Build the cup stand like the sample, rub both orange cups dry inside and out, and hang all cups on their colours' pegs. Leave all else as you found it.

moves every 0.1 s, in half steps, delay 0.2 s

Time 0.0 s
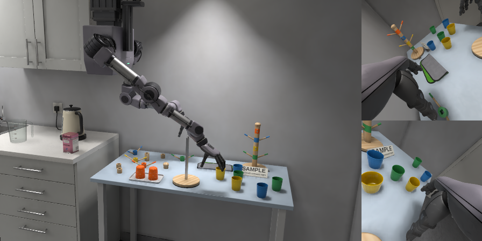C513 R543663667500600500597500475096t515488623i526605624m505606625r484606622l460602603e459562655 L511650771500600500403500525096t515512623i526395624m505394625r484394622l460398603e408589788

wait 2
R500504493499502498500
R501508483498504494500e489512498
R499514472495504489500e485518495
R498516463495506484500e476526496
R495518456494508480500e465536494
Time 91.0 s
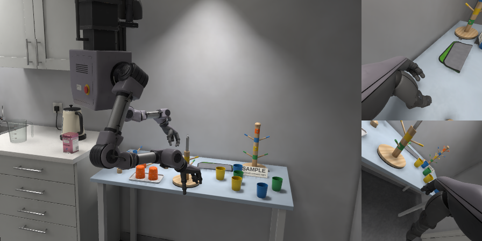C513 R514668611524597498559487580096t515488623i526605624m505606625r489540566l473537559e426609544 L488664772514588455435474429049t515485625i523422626m505421626r489460566l473462559e415601714

L476506511501486504500
L452514522499472510500
L429520530500458512500
L413522535502450513500
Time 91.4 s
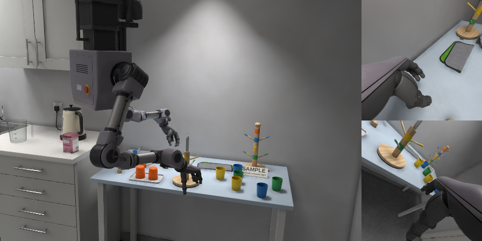C513 R514668611524597498559487580096t515488623i526605624m505606625r489540566l473537559e426609544 L485665773515588456440473425049t515485625i523422626m505421626r489460566l473462559e412603713

L403524537503444512500
L397522540508440512500
L393522541511438510500
L390518540513438506500
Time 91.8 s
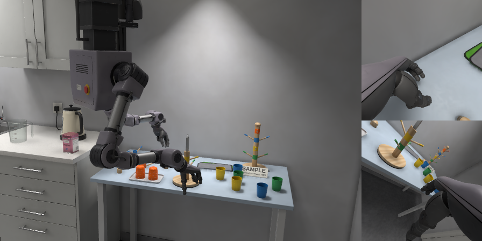C513 R514668611524597499559487580096t515488623i526605624m505606625r489540566l473537559e426609544 L467670781522590464474470408049t515485625i523422626m505421626r489460566l473462559e400611709

L387516540517440501500
L386514541521440499500
L386510538524444496500
L385508539527446494500
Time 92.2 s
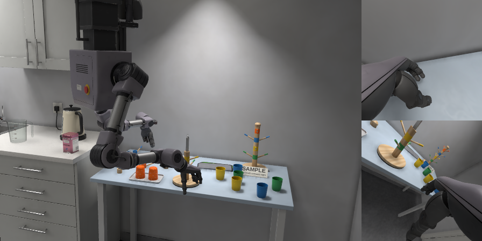C513 R513668611524597499559487580096t515488623i526605624m505606625r489540566l473537559e426609544 L444673790531594485516480403049t515485625i523422626m505421626r489460566l473462559e385617705

L395506533528454491500
L407504529527460490500
L435502521521474491500
L461502513513484494500
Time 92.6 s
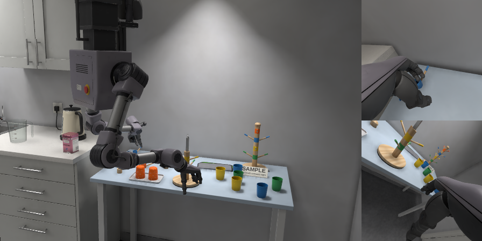C513 R513668611524597499559487580096t515488623i526605624m505606625r489540566l473537559e426609544 L421675799536592515550495413049t515485625i523422626m505421626r489460566l473462559e370619702

L480502506
L492502503502496499500
hold
L500500500
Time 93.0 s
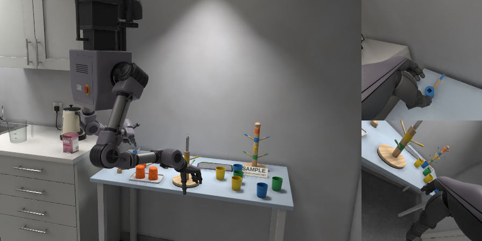C513 R513668611524597498559487580096t515488623i526605624m505606625r489540566l473537559e426609544 L414675802537589526558500419049t515485625i523422626m505421626r489460566l473462559e366619701

hold
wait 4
L502500499
hold
hold
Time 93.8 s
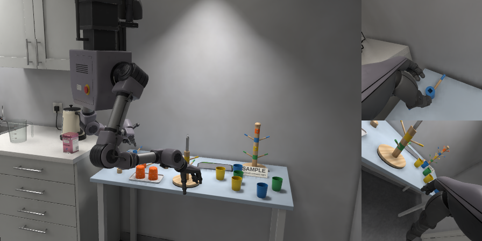C513 R514668611524597498559487580096t515488623i526605624m505606625r489540566l473537559e426609544 L414675802537589527559500419049t515485625i523422626m505421626r489460566l473462559e366619701

hold
L502516503
L505532508
L508544512
L509548513
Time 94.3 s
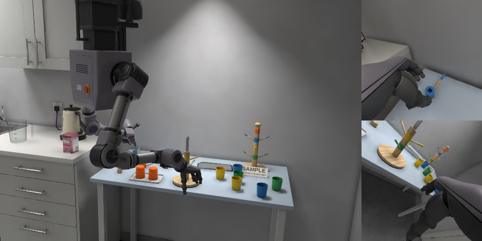C513 R513668611524597498559487580096t515488623i526605624m505606625r489540566l473537559e426609544 L414677802537589526559500419049t515485625i523422626m505421626r489460566l473462559e368619701

L508546512500502500500
L508538509
L506526506
L504518502
